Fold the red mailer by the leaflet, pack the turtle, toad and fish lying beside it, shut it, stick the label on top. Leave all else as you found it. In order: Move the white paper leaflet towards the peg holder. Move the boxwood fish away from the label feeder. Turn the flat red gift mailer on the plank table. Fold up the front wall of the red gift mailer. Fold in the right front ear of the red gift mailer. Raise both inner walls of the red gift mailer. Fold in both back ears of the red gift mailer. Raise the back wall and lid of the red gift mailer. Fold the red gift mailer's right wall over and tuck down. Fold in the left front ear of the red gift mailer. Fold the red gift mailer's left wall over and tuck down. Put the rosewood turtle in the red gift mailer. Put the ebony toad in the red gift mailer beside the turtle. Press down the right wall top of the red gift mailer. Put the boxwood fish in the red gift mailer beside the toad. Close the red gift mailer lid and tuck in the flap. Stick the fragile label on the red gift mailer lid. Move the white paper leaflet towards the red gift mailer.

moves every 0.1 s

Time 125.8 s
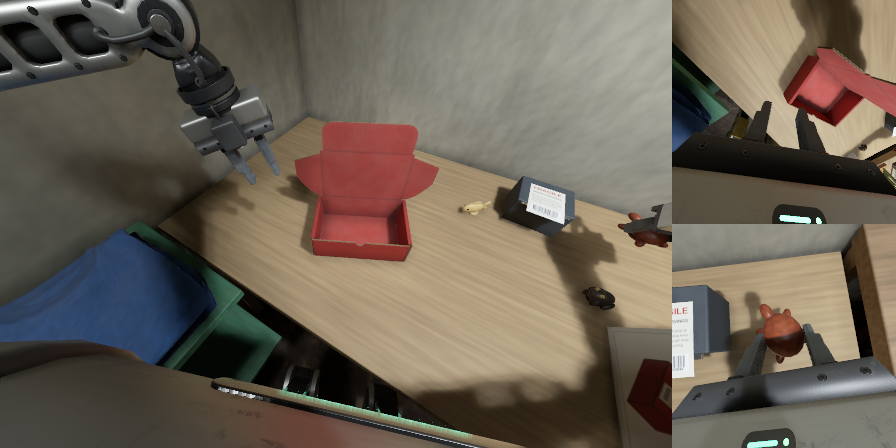C552 R662594321534582545589488455051e632527229 L469565328522597505594477527035e393518292 E510552

R448487498
R448489499
R448491500
R447492501e499495510
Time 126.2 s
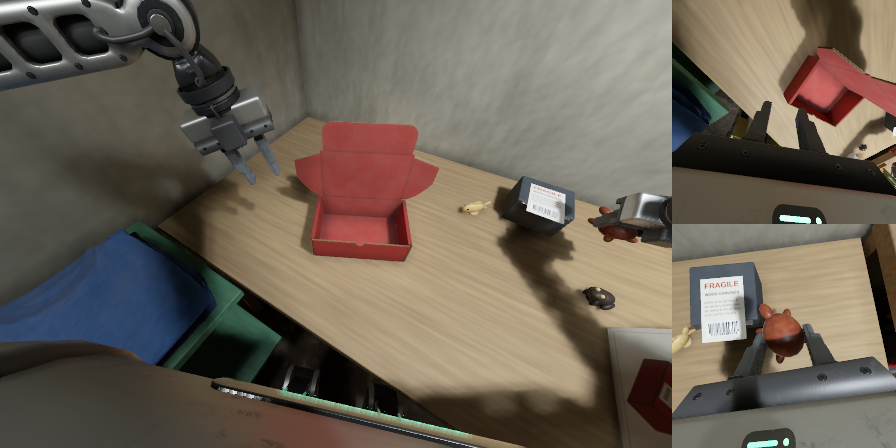C552 R640589320535582545588488455051e632527226 L469565328522597505594477527035e393518292 E510552

R447494502500501500500e498491516
R448495503e498493523
R448496504e497494526
R447497505 L500499500
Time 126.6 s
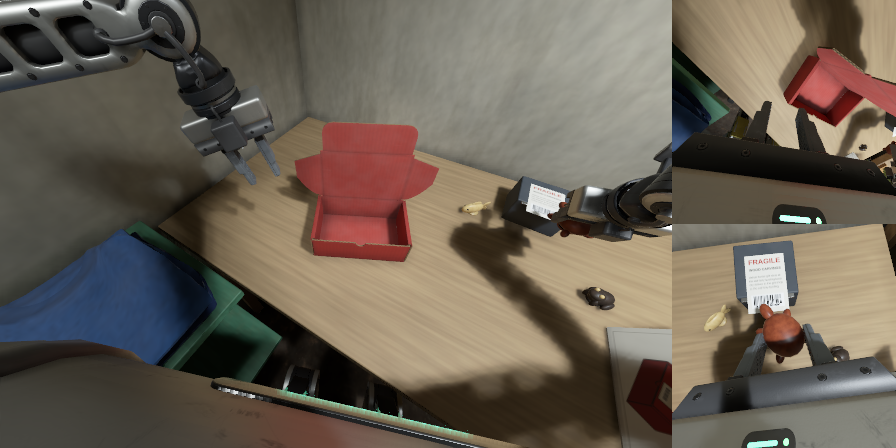C552 R617587321535582545588487454051e631524235 L469566328522597505594478527035e393518292 E510552

R447497506
R448498506
R448499506500501501500
R448500507e479493547
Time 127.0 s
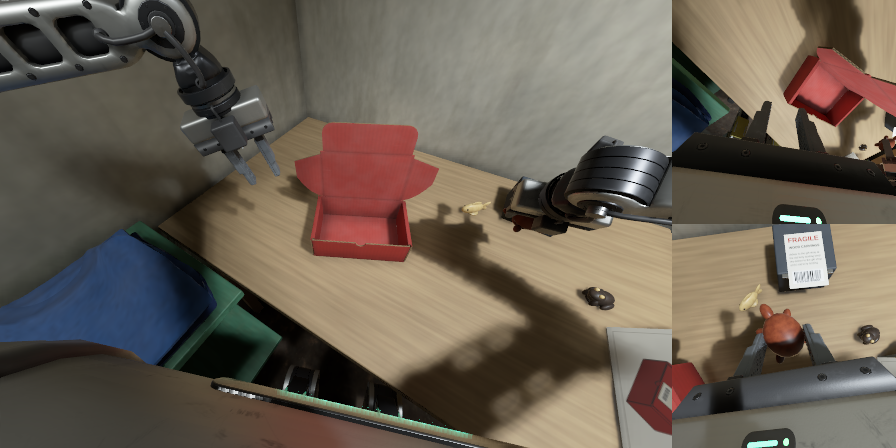C552 R594586323535582545588488453051e626521252 L469566328522597505594478527035e393518292 E510552

R448501508
R448501509
R448502510
R448502510
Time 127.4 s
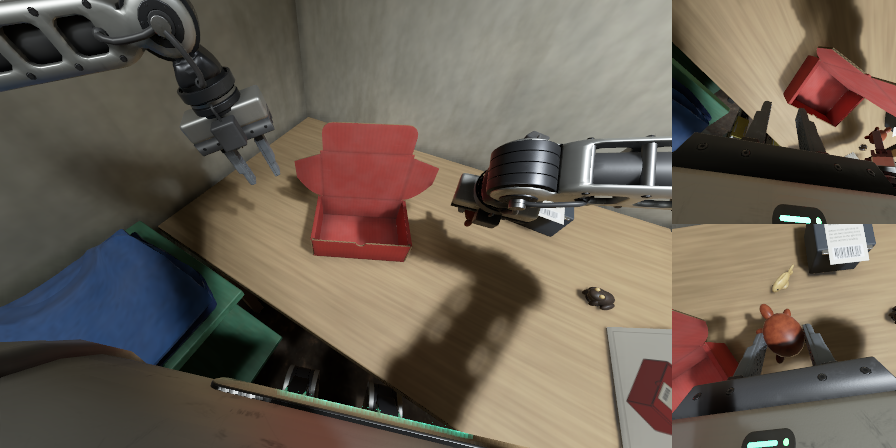C552 R571586327536582544587488453051e613520272 L469566328522597505594478527035e393518292 E510552

R448502510500501500500
R448503510
R449503511
R449504511
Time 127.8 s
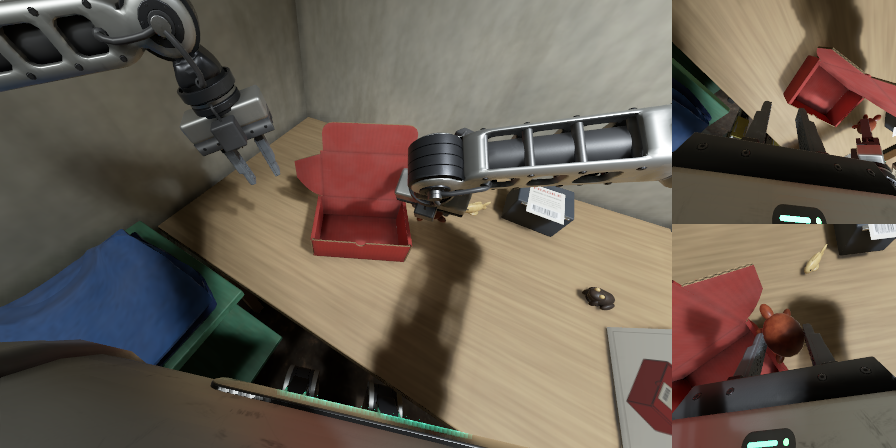C552 R548587331536582544587487452051e595522288 L469566328522597505594478527035e393518292 E510552

R450505512
R456513510
R465522508500500501500
R480528505
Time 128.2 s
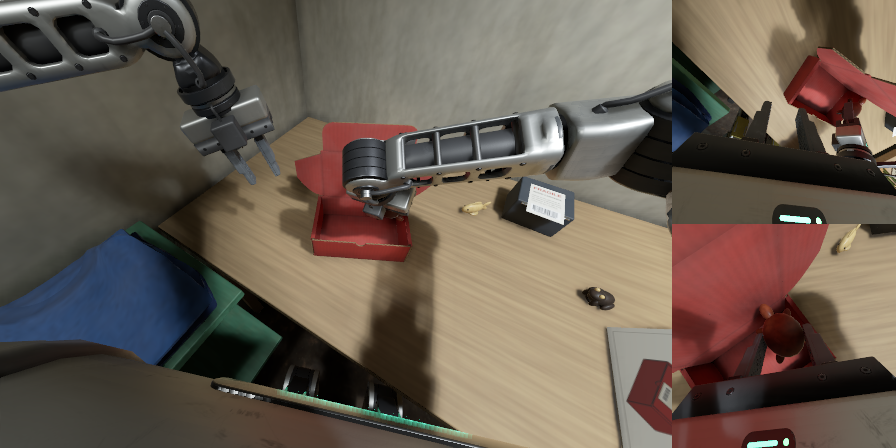C552 R529593335536582543587487452051e577527296 L469566328522597505594477527035e393518292 E510552

R493529502
R500529500
R500528499
R500527500
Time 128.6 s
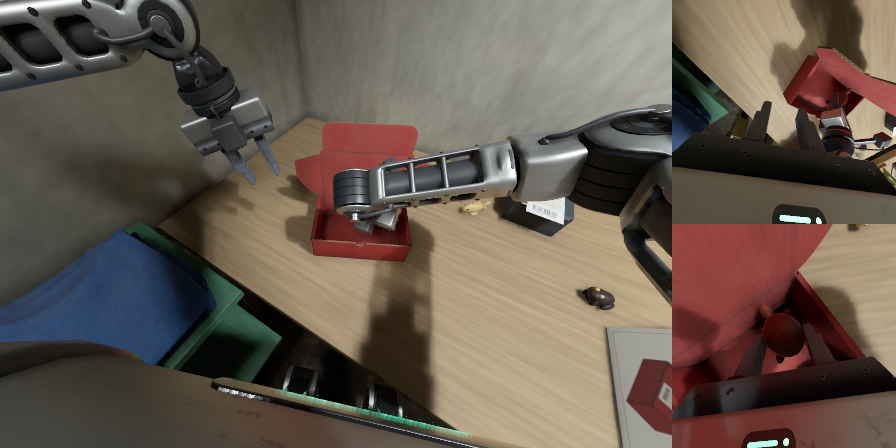C552 R527606336536583544587488452051e573534297 L469566328522597505594477527035e393518292 E510552

R500524500
R501515500
hold
hold
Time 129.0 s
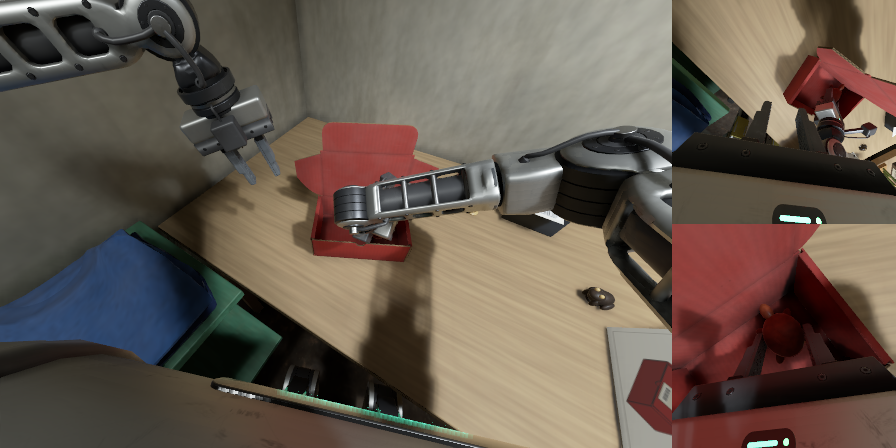C552 R527613336536583544587488452051e572538296 L469566328522597505594477527035e393518292 E510552

hold
R500499500500501499514
hold
R500500500500500500500
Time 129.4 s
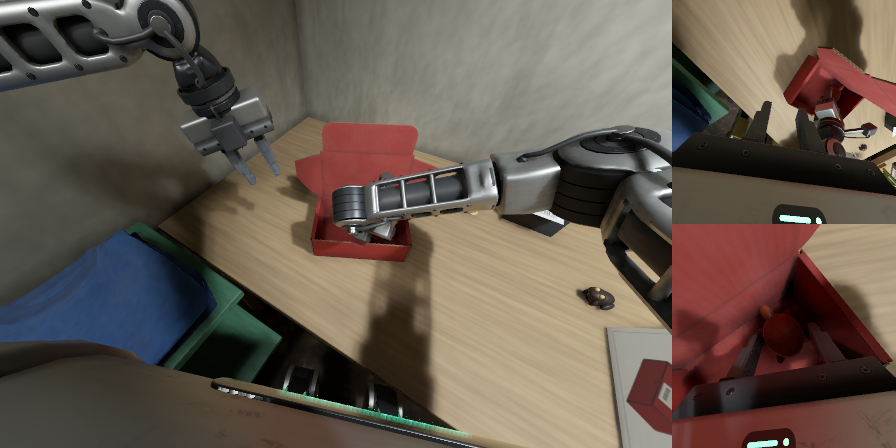C552 R527613336537582543586487451065e571538297 L469566328522597505594477527035e393518292 E510552

hold
hold
hold
R500495499
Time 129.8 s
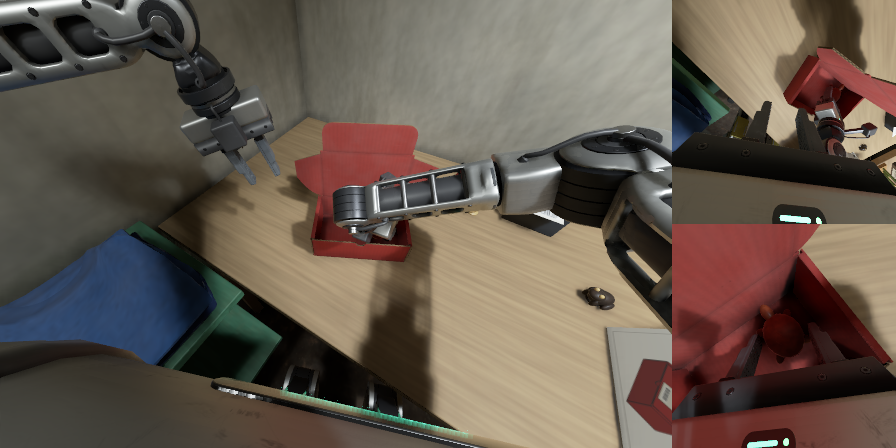C552 R527613336536582544587488451065e571538296 L469566328522597505594477527035e393518292 E510552

R500485499
R499474500
R499465500
R500462499
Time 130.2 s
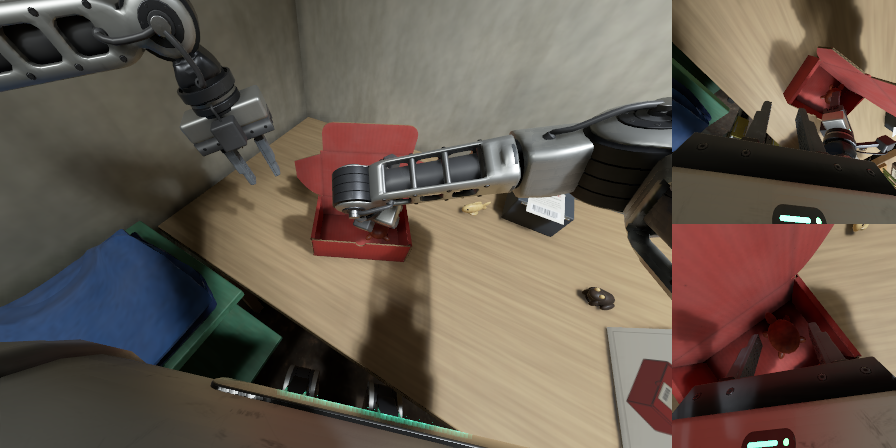C552 R527600335536582544587488451065e573532297 L469566328522597505594477527035e393518292 E510552

R499462499
R499471499
R500486500
hold
